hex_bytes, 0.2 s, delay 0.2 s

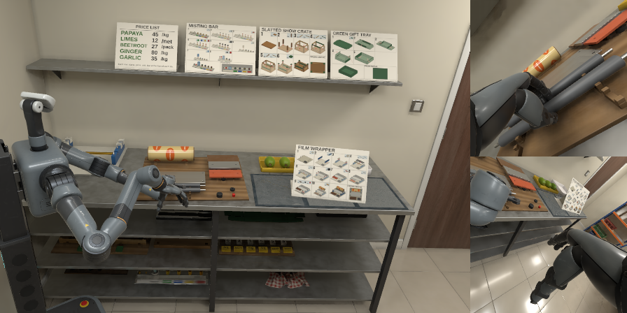R -236 945 1422, 0 100 0, 81 0 59, 96, tips 17 -13 122, 29 106 123, 6 107 125, -18 107 121. L -295 1096 1812, -4 93 37, 10 38 -92, 26, tips 17 -25 124, 25 -68 124, 6 -68 125, -14 -68 121. Base. Camera 1131, 2 43 90, 100 -6 0

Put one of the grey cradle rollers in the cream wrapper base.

800800800800800800000800800800800800800800800800800800800800800800800800800C6D8067AC7EE7FC8377FC8007F37FE8027F97F4800800800
